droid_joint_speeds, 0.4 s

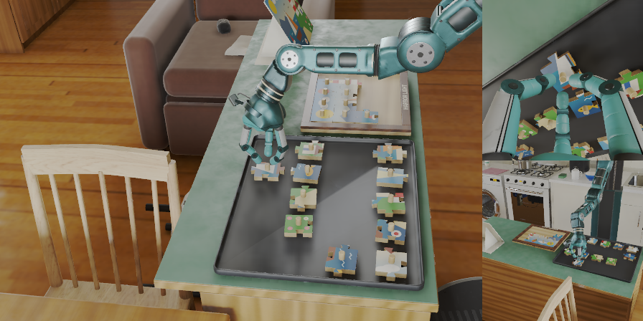R joints 14 37 52 25 -55 139, 625 -97 56, 0 0 -100, -95 -32 0, 23, tips 0 -20 152, 17 10 152, -17 10 153. Torso joints 748. Base. Camera 618 1096 879, 5 -82 -57, -100 0 -7

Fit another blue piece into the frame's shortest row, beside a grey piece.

[0.00, 0.05, -0.29, 0.08, 0.21, -0.14, 0.89, 0.000, 0.012, 0.000, -0.006, -0.004, -0.001, 0.009, -0.006, 0.000, 0.000, 0.000, 0.000, 0.000]
